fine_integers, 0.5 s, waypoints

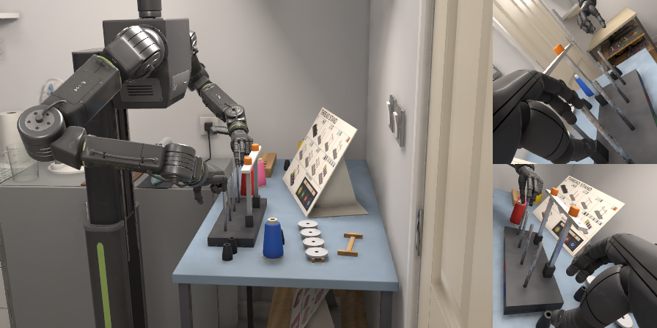R 246 -274 1034, -10 45 -89, 57 76 32, 40, tips 13 13 105, 20 65 106, 5 66 105, -8 34 55, -18 33 50. L 258 135 1004, 9 -44 -90, -28 85 -44, 30, tips 13 -21 105, 21 -69 106, 5 -58 106, -8 -33 56, -18 -33 50. Base. Camera 522 -1547 1449, -14 96 -25, 99 13 -3
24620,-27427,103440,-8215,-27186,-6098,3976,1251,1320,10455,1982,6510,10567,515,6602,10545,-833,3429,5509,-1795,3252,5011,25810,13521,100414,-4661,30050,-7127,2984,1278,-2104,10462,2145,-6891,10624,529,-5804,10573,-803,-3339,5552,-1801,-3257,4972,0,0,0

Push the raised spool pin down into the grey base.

24699,-27432,103429,-8217,-27183,-6096,4000,1253,1301,10455,1980,6523,10568,512,6605,10541,-837,3438,5438,-1775,3247,5015,25758,13658,100429,-4661,30111,-6747,1723,1278,-2046,10465,1852,-4316,10147,526,-5809,10570,-806,-3332,5553,-1782,-3259,4975,-20,2,-1
